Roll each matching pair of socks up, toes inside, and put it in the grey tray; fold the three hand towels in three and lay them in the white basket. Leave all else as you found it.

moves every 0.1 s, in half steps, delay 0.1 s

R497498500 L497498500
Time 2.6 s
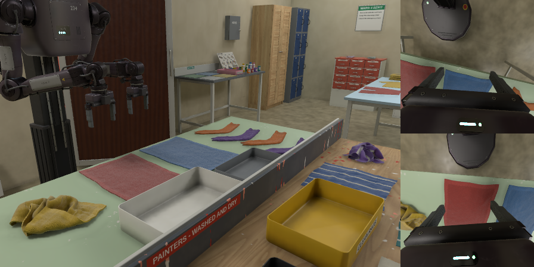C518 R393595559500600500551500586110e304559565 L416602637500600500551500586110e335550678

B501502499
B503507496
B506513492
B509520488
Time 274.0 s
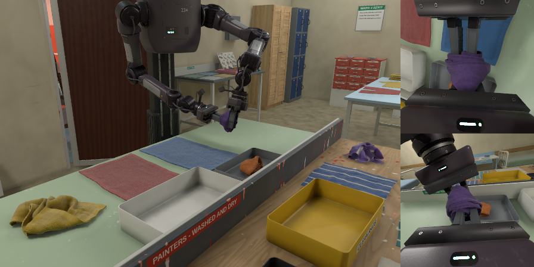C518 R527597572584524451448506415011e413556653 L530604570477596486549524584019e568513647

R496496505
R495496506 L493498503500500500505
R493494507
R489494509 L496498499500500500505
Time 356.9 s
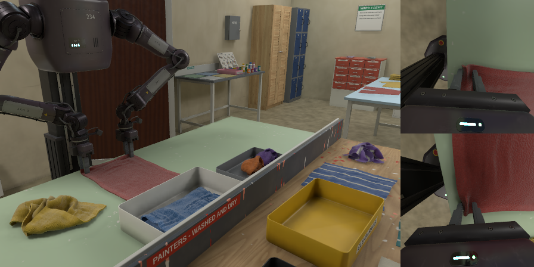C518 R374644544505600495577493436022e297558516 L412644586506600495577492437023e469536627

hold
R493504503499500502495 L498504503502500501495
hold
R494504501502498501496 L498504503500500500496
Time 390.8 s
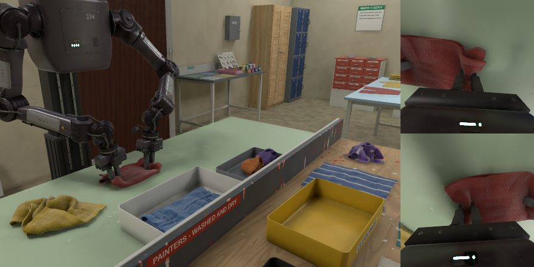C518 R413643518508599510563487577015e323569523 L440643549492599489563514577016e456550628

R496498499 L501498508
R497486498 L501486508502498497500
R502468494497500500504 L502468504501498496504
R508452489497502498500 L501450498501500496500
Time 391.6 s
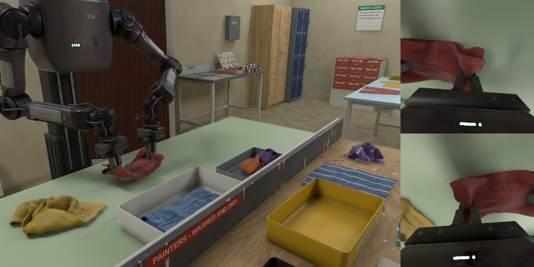C518 R418629513510599506563489577013e324568528 L444629546496599488563512577014e460546627

R531458458497500498500 L533458457498500496500
R531460458497500498500 L532460459e522488459
R532462456497502498500 L533462457500500497500e533474455
R533464455 L533464455498500496500e531472453
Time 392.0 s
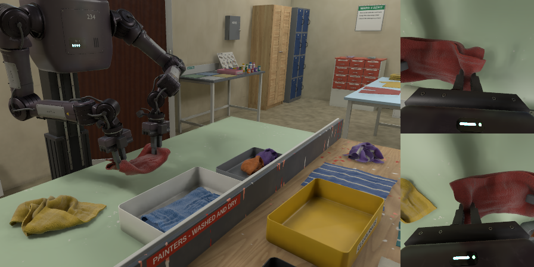C518 R425620504513599505563488577013e332569530 L452620536498599487563512577014e464545620

R535468451497500498500 L534468453e520480455
R535470451 L534470453500500497500
R534472450497500498500 L535470451
R534474450 L535474451500500497500
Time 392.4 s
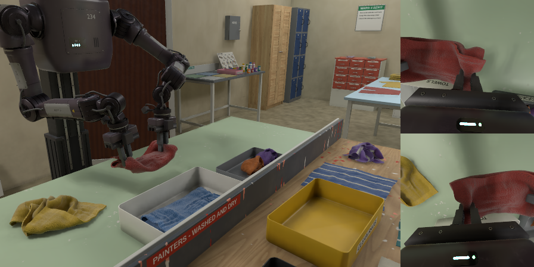C518 R434613493514599503563488577013e343570528 L460613526500599486563511577014e469540610

R534474450 L534476450
R534474450 L534476450
R535476449 L535476449
R533478447 L535478449
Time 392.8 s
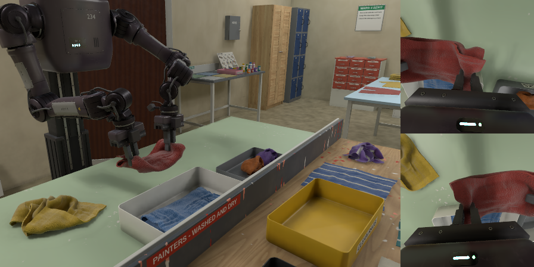C518 R442608482514599503563489577013e354568523 L468608514500599485563511577014e470537599

R535480449 L536480450
R536484450 L536482450e504468446
R536488450 L538488451e507456446
R538490448 L540490452e502458442
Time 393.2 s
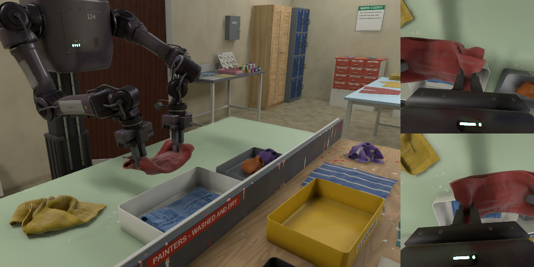C518 R450604471514599503563489577013e364565515 L477604503500599486563511577014e471532588

R539494449 L541492453e492466440
R540496452500500500500 L541494453500498500500e482470433
R541494453e546464457 L543496454
R542496456500500500500 L544496456500500500500
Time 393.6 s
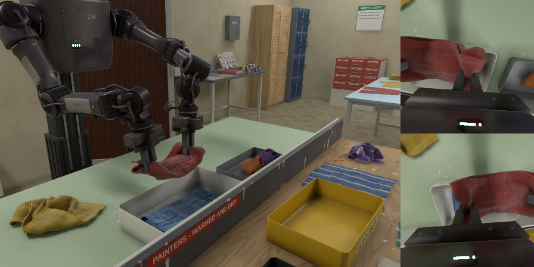C518 R460603459514599504563488577013e374559506 L486603492500599485562512577014e470524575

R533496465 L535496466
R522496474 L528492476
R516498482 L534484473496498495500e449468431
R516498485 L516494485500500497500e449474441
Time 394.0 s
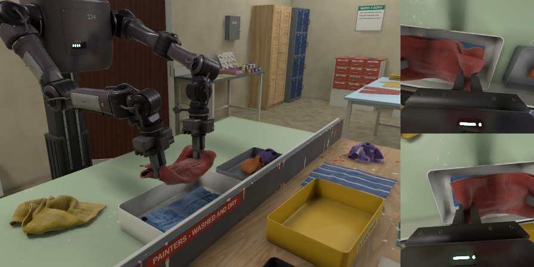C518 R467603452514599504563488577013e381553499 L495602483500599485563512577014e462517559

R515496486 L492516501504502501500e472498474
R511496488499500502500 L496510505503500502500e501520508
L506498509e509518514
R500498503500500500500 L501496513e504506505
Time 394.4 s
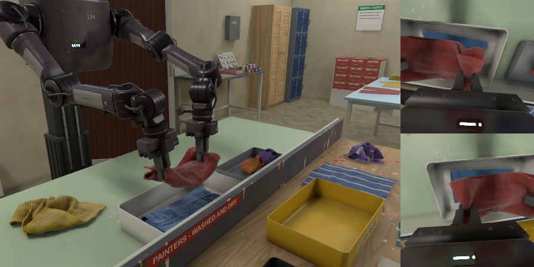C518 R470603448513599504563489577013e385548495 L497603480499599486563512577014e457516554

hold
hold
hold
hold
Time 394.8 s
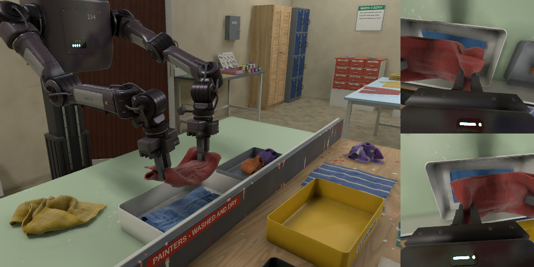C518 R470603449514599504563488577013e385548495 L497603481499599486563512577014e457518555

R497502500 L497500508
R497512500e507504493 L497510508e498510496
R496526502e506520495 L494524508e498528499
R498538503e506530495 L494538508e497538498
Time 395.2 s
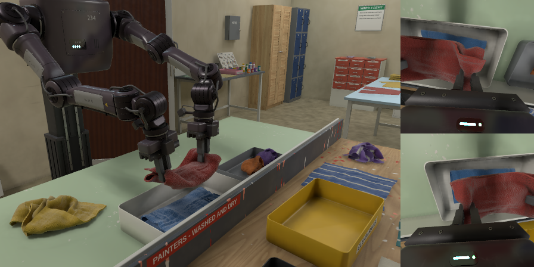C518 R470605449513599504563488577013e385549495 L497606481499599486563512577014e457519555

R499546502e507532493 L495546506e496538495
R497546500e506534492 L495544506e496540495
R497542500e505534494 L495540506e497540498
R496538502e506532495 L494536508e498540499
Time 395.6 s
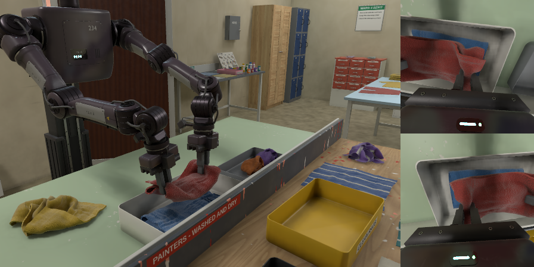C518 R471616448513599504563489577013e385557495 L497616480499599486563512577014e457528555

R495538504e506530495 L494536508e498538499
R496534502e506528492 L496532509e500534497
R497532500e507530493 L494532508e498534496
R497536500e507532493 L495536506e498538496
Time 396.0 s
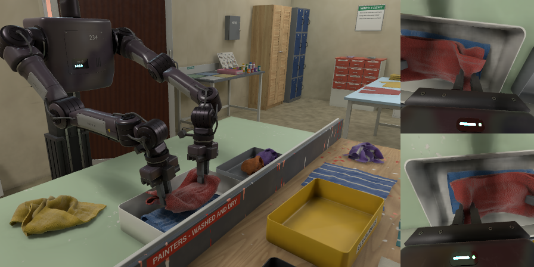C518 R470625449513599504563489577013e385566495 L497625481499599486563512577014e457537555

R498538503e506532495 L495536506e500540497
R497538500e506530495 L495534506e498538499
R496534502e506530495 L494532508e500536497
R498524503e506530495 L494524508e501534498
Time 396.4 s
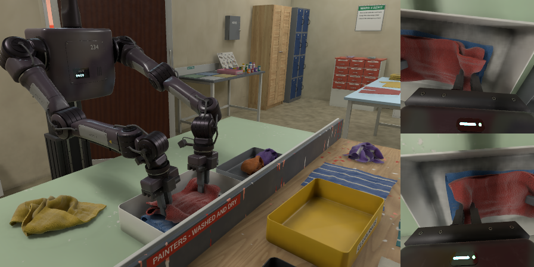C518 R470633449513599504563488577013e385575495 L497634481499599486563512577014e457545555

R496510502e506518495 L497508508e501520498
R497500500 Le500504497
hold
hold
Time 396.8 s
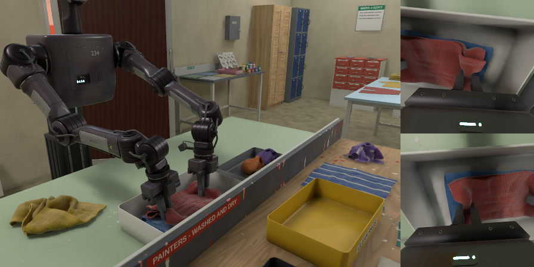C518 R470636449514599504563488577013e385581495 L497636481499599486563512577014e457551555

hold
R494500498500500500540 L497498510501500498540
R490498493500500500540 L501498516501500498540e504508508
R485498487499500502540 L506498522500500500540e510516517
R481496482499500502540 L512498528500500500540e512514518
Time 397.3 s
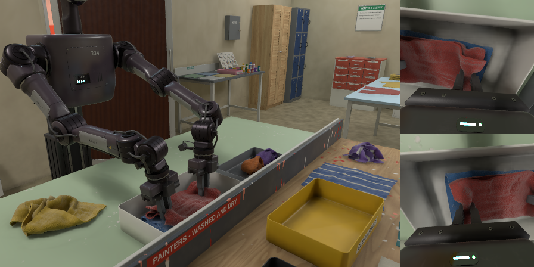C518 R470636448514599504563488577019e385581495 L498636481499599486563511577016e458551556

R482496484500500500540 L511494525500500500540e509508514
R483498485500500500529 L511494523500500500531e507504510
R487498488 L506496519e506498505
R490496490 L504496515
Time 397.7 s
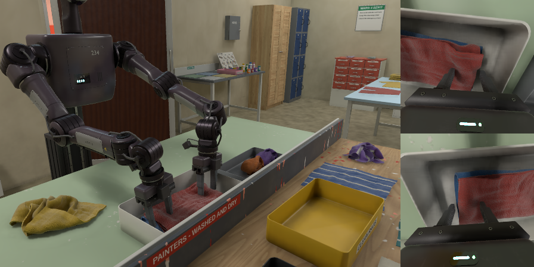C518 R466636444513599504563489577066e384581494 L501636486499599486563512577067e461555560

R492496494 L502496511
R492498497 L499496509
L497498508
hold
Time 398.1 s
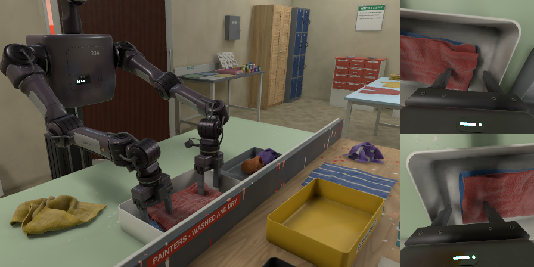C518 R465635442513599504563489577076e383581493 L503635487499599486563512577076e461555561

R499498502
hold
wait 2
L494496505
R496496505 L491496509
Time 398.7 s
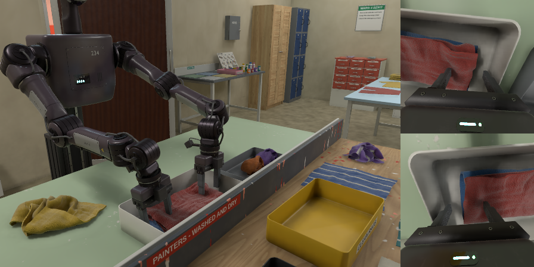C518 R465635442513599504563489577076e383581493 L503636488499599486563511577076e462555561

L493496510
hold
hold
hold
R497496500 L495494504
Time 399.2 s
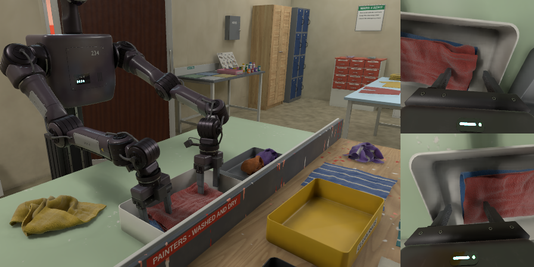C518 R465635442513599504563489577076e383582493 L502635488499599486563511577076e462556563

R497488500e504482495 L495488504e498484496
R499476502e504470495 L496476505e496472495
R498464503e504460495 L496464505e497460493
R498456503e504456495 L494454505e499454494
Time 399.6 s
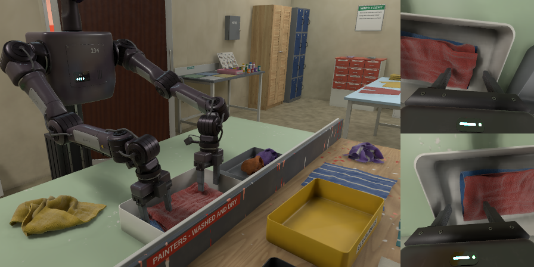C518 R465632442513599504563489577076e383579493 L502632488499599486563512577076e462554563

R496450502e505454494 L495448504e501452496
R497454500e505454494 L496452505e499454494
R499460502e505454494 L495458504e497456493
R499464502e504454495 L495462504e497456493
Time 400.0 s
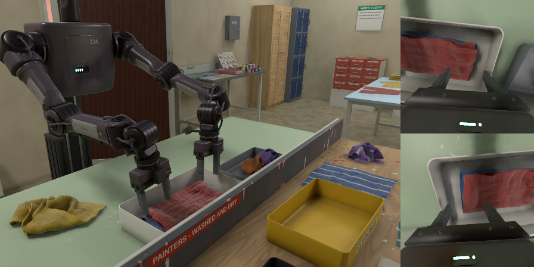C518 R464622442513599504563489577076e383571493 L502622488499599486563512577076e462546563

R499462502e504454495 L495462504e497454493
R498462503e504454495 L495462506e497454493
R498458503e504454495 L496458505e497454493
R496456502e504454495 L496456505e497454493
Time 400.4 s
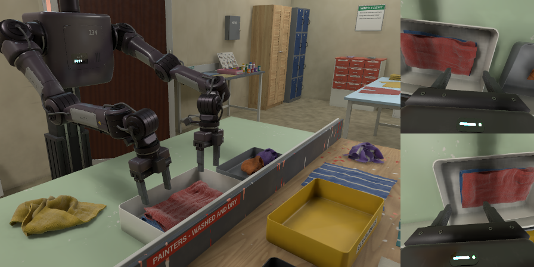C518 R465614442513599504563489577076e383563493 L502614488499599486563511577076e462537563

R496460502e505454494 L495458504e497452493
R496462502e505454494 L494460505e497452493
R497462500e505454494 L495460504e497454493
R499460502e505454494 L496458505e497454493
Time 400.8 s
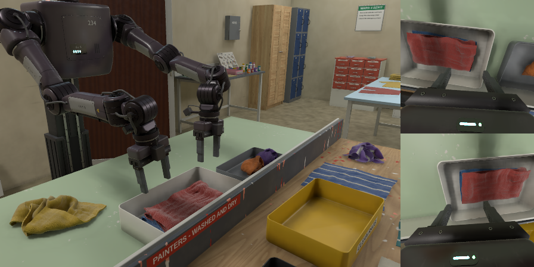C518 R464605442513599504563489577076e383554494 L502605488499599486563511577076e462529563

R499460502e505454494 L494460505e497454493
R498460503e505454494 L495460504e497454493
R498460503e505454494 L495460504e497454493
R496462502e505454494 L495462504e497454493
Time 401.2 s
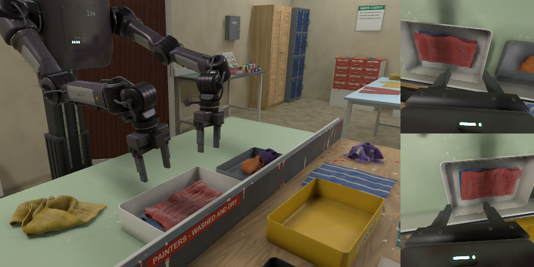C518 R465596442513599504563489577076e383546493 L502597488499599486563512577076e462520563

R497470500e505454494 L496468505e496456492
R497482500e505462494 L494478505e496464492
Re505478494 Le496480492
L496498505
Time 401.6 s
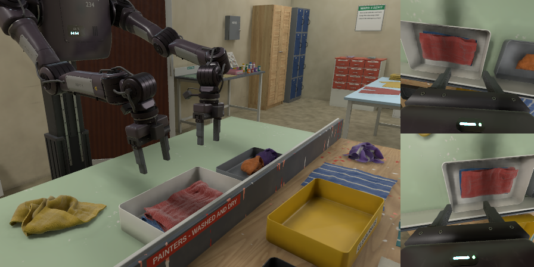C518 R465591442513599504563489577076e383538493 L502591488499599486563512577076e462513563

hold
hold
hold
B499499500
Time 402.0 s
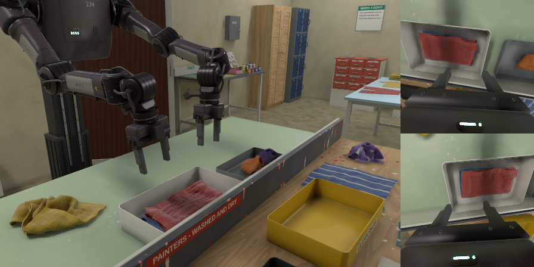C518 R465591442513599504563489577076e383538493 L502592488499599486563512577076e462513563

B497491500
B492479500
B487467500
B483457499
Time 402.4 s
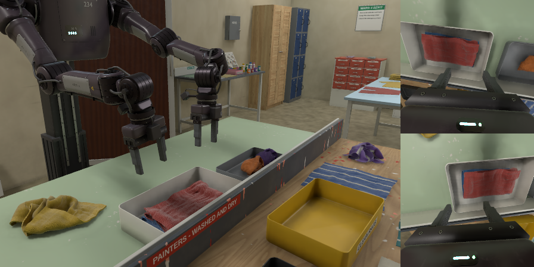C518 R461591440512599503563490577076e379538491 L498592486498599486562512577076e458513561

B480449498
B479446499
L495496506 B479447499
B481451499
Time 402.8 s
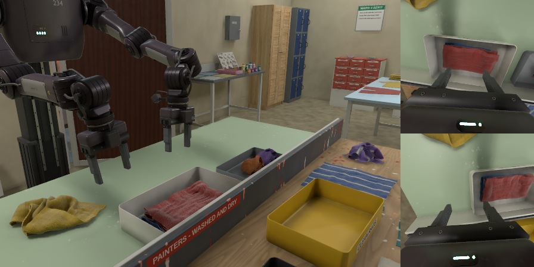C518 R437591426513599504563489576076e359538480 L475591472499599486563511577076e438513549

B483458500
B487468500
L501498508 B492480500
R503496507 B497492500
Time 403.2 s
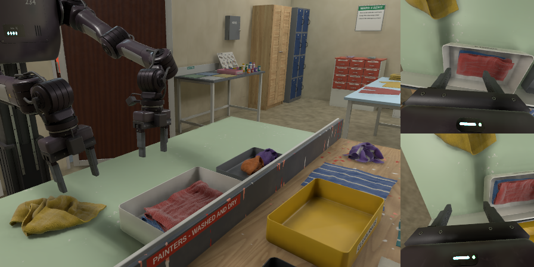C518 R421591417513599504563488576076e341538470 L458591463499599486563511577076e420513539

hold
hold
hold
hold
